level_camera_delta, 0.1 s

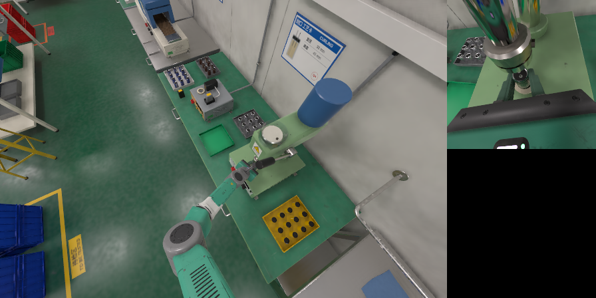R 179 819 280, 58 59 56, 70 -1 -72, 28. Base. Camera 998, 0 91 42, 100 0 0

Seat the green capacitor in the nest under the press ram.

R503511504500500500472
